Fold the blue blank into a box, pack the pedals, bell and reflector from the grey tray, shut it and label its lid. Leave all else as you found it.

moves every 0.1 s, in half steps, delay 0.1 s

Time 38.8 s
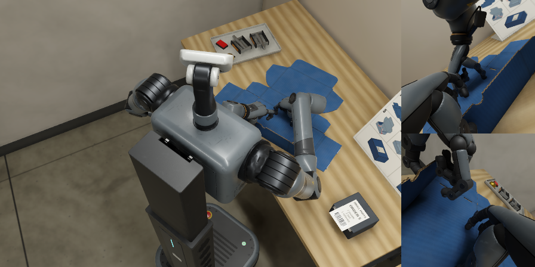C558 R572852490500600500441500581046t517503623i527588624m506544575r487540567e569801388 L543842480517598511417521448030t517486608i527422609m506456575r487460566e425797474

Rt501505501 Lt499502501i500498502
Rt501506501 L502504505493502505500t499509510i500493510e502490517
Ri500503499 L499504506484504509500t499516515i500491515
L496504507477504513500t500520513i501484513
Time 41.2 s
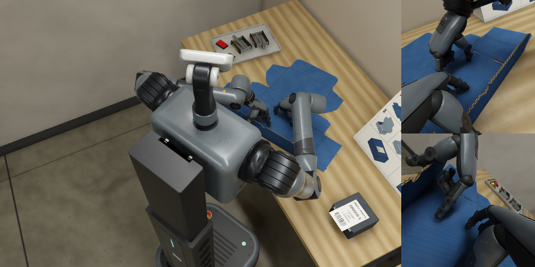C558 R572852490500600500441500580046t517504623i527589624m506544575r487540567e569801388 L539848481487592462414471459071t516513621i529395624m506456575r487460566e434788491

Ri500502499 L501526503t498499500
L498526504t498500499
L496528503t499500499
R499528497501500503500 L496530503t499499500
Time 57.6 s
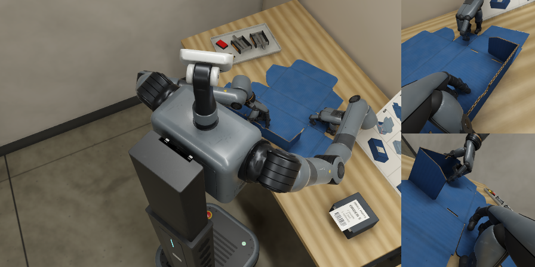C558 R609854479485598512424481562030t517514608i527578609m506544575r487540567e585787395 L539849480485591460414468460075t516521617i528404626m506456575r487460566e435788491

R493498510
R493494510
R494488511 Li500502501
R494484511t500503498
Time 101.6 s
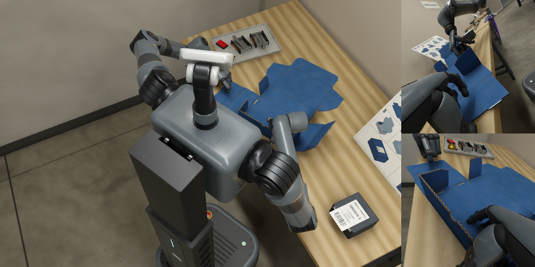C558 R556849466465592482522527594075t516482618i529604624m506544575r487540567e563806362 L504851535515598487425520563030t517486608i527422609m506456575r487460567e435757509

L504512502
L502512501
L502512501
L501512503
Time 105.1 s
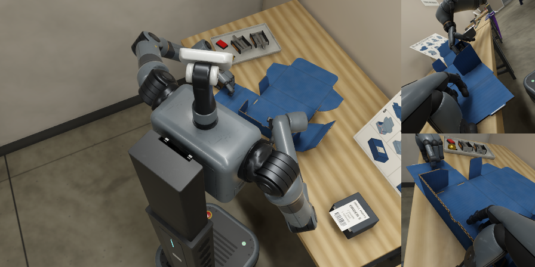C558 R556849466465592482522527594075t517482618i529604624m506544575r487540567e563806362 L508854532514598488424519562031t517487608i527422609m506456575r487460567e437758509

L512492495t500497499
Rt499501500 L512484495
L513478493t500496498
L516472491
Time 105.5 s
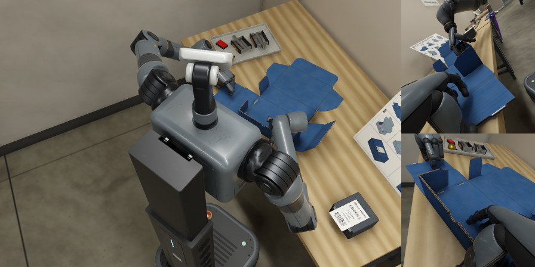C558 R556849466465592482522527594075t517482618i529603624m506544575r487540567e563806362 L508852532514598488424519562032t517487609i527422609m506456575r487460567e436757509

L517470489
Rt500501501 L521472486t500495497
L524474486
L526476482t500496498
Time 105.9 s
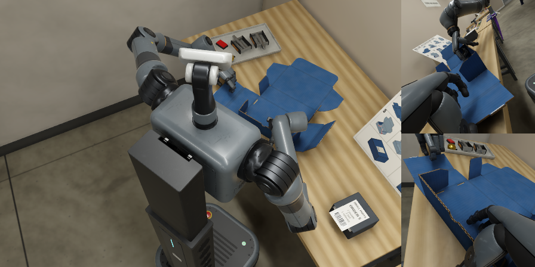C558 R556849466465592482523527594075t516483618i529603624m506544575r487540567e563806362 L509846531514598488423518562031t517486608i527422609m506456575r487460567e434753510

L527480480
L527484480
L522492485t500499499
hold
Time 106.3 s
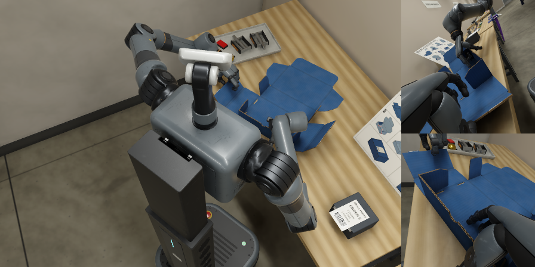C558 R556849466465592482523527594075t516483619i529603624m506544575r487540567e563806362 L513840529515598489424519562028t517483607i527422609m506456575r487460567e433749510

L509508496t500501500
hold
Lt500502500
hold
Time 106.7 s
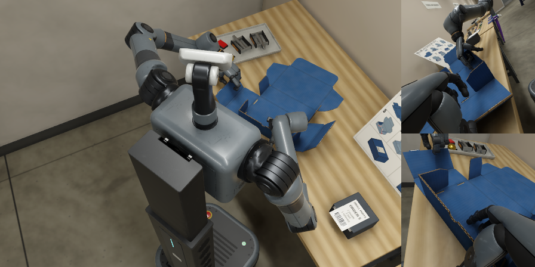C558 R556849466465592482523527594075t516483619i529603624m506544575r487540567e563806362 L514839528514598488424519562028t518483607i527422609m506456575r487460567e433749511

Rt501500500 L499512502
L481516515498502499500t499501500
L468526526
Rt500501500 L463540535
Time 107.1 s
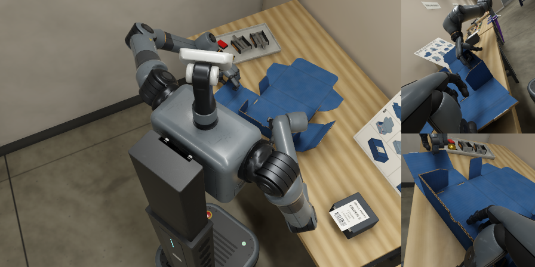C558 R556849466465592482522527594075t517482619i529603624m506544575r487540567e563806362 L512840529515598488424519562029t517484608i527422609m506456575r487460567e433749510

L469556529t500501500
L484564517
L502554501500500500500
L521530486
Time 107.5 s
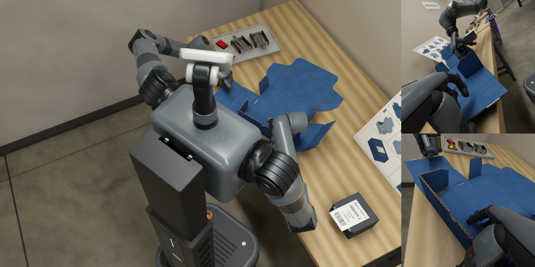C558 R556849466465592482522527594075t517482618i529604624m506544575r487540567e563806362 L505850534515598487425520563030t517485608i527422609m506456575r487460567e435757509

Rt499501500 L532504479
L536482476500498500500
L534462480500494500500
Rt499501501 L529438484500492500500
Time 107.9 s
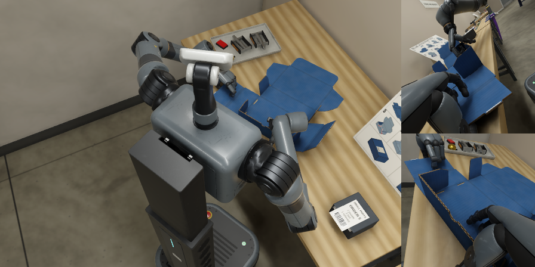C558 R556849466465592482522527594075t517482618i529603624m506544575r487540567e563806362 L510852530515598487424520562030t517485608i527422609m506456575r487460567e436758509

L529422484498492499500
L534420480496490498500
L542426473496490495500e485456503
L552434467494490494500
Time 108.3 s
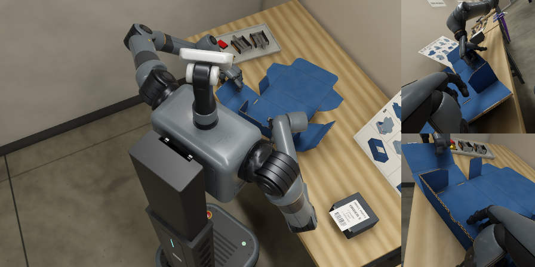C558 R556849466465592482522527594074t516483619i529603624m506544575r487540567e563806362 L517837525517598488420521557030t517486608i527422609m506456575r487460567e431748510

L557442462494490494500
L560450460495490493500
L563460455496490491500
L567472452492490489500
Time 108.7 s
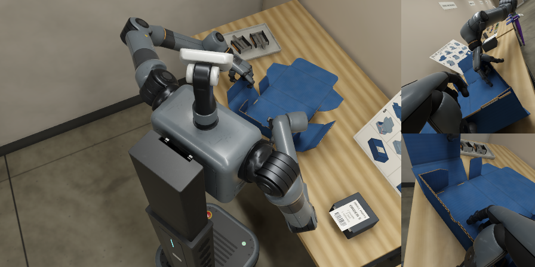C558 R556849466465592482522527594075t516483619i529603624m506544575r487540567e563806362 L528824517523596486417527550030t517486608i527422609m506456575r487460567e430743510

L568484450491490486500t501499500
L567498452491492484500
L563512455490494481500
L558528456487496477500
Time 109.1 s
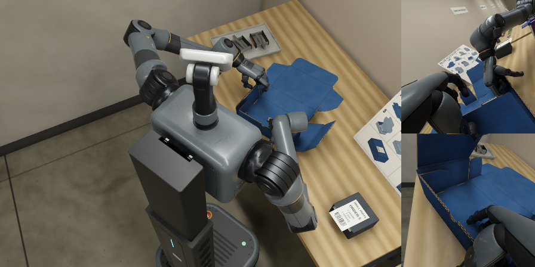C558 R556849466465592482522527594075t516483619i529603624m506544575r487540567e563806362 L542820506533593483417537542030t517485608i527422609m506456575r487460567e432747511

L544532469491496479500
L524520486495498488500
L501498503500500500500
L481470519507502513500t500501500
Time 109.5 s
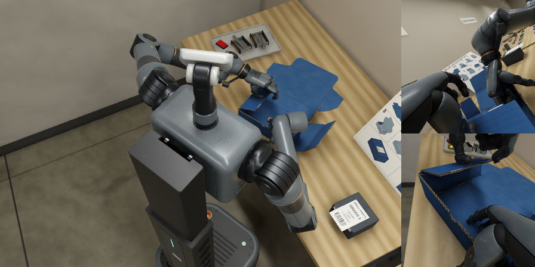C558 R556849466465592482522527594075t516483619i529603624m506544575r487540567e563806362 L552824498545587478422550538030t518485608i527422609m506456575r487460567e435760508

L464454533511504522500t499501500
L458452541510504524500
Rt500501500 L454456543511506522500t499501500
L451460544510508519500
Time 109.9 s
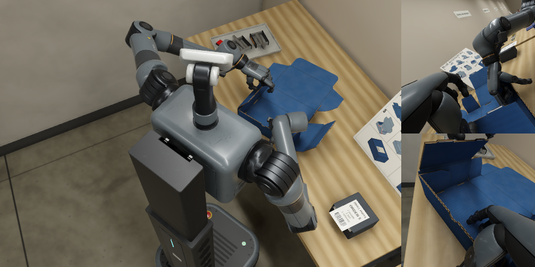C558 R556849466465592482522527594075t516483619i529603624m506544575r487540567e563806362 L544816504534593483418538542030t517485608i527422609m506456575r487460567e433745511

L458470539508506515500
L479486523
hold
L503502504499500502500
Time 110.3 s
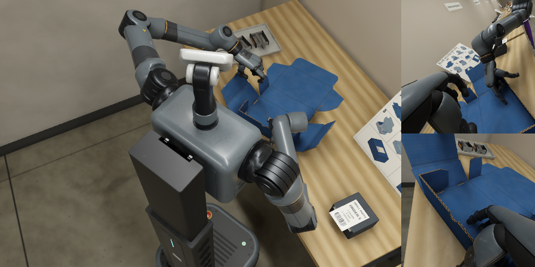C558 R556849466465592482522527594074t516483619i529604624m506544575r487540567e563806362 L536809511524596487416527547031t517486608i527422609m506456575r487460567e430735511

hold
Rt501500500
hold
hold
hold
hold
Rt499500500
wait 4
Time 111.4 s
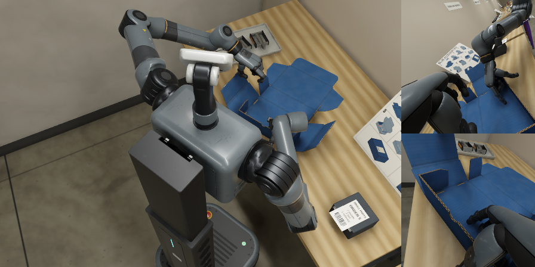C558 R556849466465592482522527594075t516482618i529603624m506544575r487540567e563806362 L536809511523596487416526547031t517486608i527422609m506456575r487460567e430735511

hold
hold
hold
hold
hold
hold
hold
hold
Rt499501500
hold
hold
Rt499501501
hold
hold
hold
hold
hold
Rt500501500
Rt501500500
hold
hold
hold
hold
hold
hold
hold
Rt499501500
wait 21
Lt500501503i500498505m500500503
Rt501500500 Lt500507510i501489512m500496519r500501511
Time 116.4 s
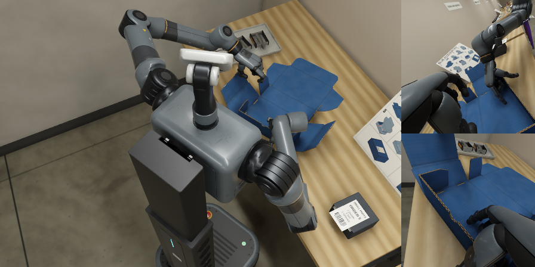C558 R556849466465592482522527594074t516483619i529603624m506544575r487540567e563806362 L536809511523596487416526547031t517486608i527422609m506456575r487460567e430735511

Lt500517514i502479514m500475541r500490537
Lt500523511i502477510m500451545r498462552
Lt500520505i501487504m500442530r495436542
Rt499500500 Lm500463510r495442519
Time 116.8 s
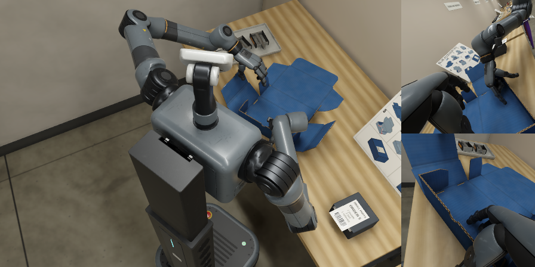C558 R556849466465592482522527594075t517483619i529603624m506544575r487540567e563806362 L536809511523596487416526547078t516505623i529398624m506424621r486441613e430735511

Li500498500m500479500r497470502
Lr499488498
hold
Lt500498501i500501500m500499500r500498499
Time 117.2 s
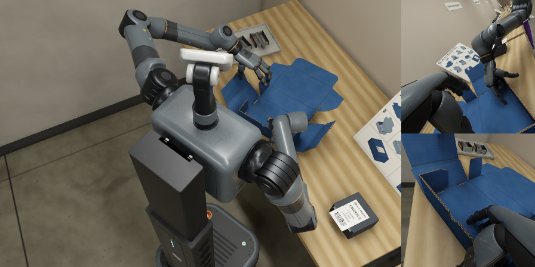C558 R556849466465592482522527594075t517482619i529603624m506544575r487540567e563806362 L536809511523596487416526547096t517512622i529396624m506394625r482396622e430735511

L516512520508502502500t500489502i500505501m500505500r500504500
L536524547522506505500t500490502
L550534563532510508500t500495501i500503500r500505500
L553536570536510508500t500499500i500499499m500504500r500504500
